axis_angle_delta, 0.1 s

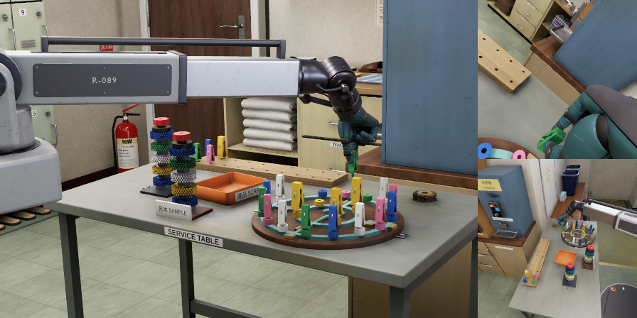R 807 -193 115, 0 0 -100, 96 29 0, 0, tips 16 37 122, 16 63 122, 7 33 70, -8 28 64, -17 31 56. Base. Camera -477 -1365 542, 61 75 -24, 77 -63 -3

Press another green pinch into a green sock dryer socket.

position: -0.2 -4.0 -1.2; rotation: -0.93 0.14 -0.35 0.3; gripper: 0.0; thumb: 0.2 1.3 -0.5; index: 0.2 -1.3 -0.3; middle: 0.0 0.0 0.0; ring: 0.0 0.0 0.0; little: 0.0 0.0 0.1
base: 0.0 0.0 0.0
